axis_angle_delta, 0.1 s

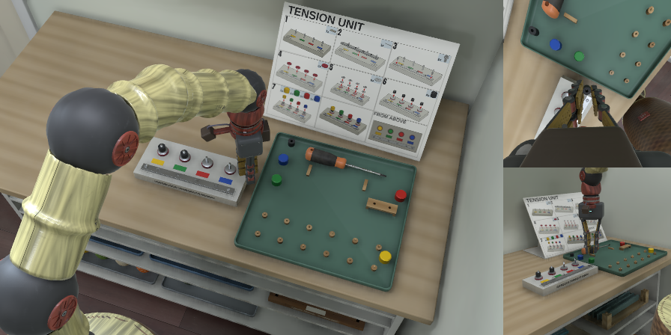R 585 49 92, 0 -1 -100, -67 -74 1, 15. Camera 35 -401 1153, 44 35 -83, 60 -80 -3

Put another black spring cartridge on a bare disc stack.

position: -0.2 5.2 0.2; rotation: 0.16 0.06 0.98 4.6; gripper: 1.0
